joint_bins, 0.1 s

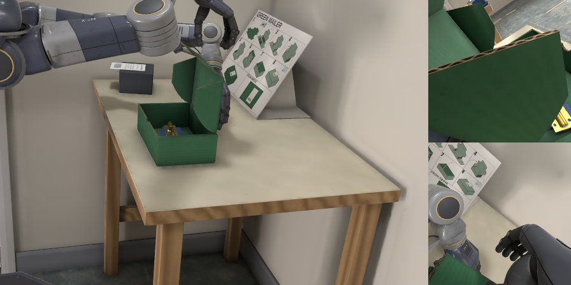R joints 11 107 -72 66 69 -94 54, 590 -22 1075, -4 0 -100, 100 -3 -4, 48, tips 15 15 124, 21 78 125, 4 79 125, -12 79 121, -27 81 109. L joints 6 82 -74 32 111 -83 -67, 596 4 854, -14 -3 -99, 3 100 -4, 96, tips 15 11 124, 21 -104 125, 4 -105 125, -13 -105 122, -28 -103 103. Torso joints 468. Base. Camera 86 -1296 1389, 36 84 -40, 93 -35 9

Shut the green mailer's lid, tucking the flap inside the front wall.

129 127 128 132 128 127 131 127 128 128 128 128 128 128 128 128 128 128 128 128 128 128 128 131 127 128 134 127 130 132 255 128 128 128 128 128 128 128 128 128 128 128 128 128 128 128 128 128 128 128
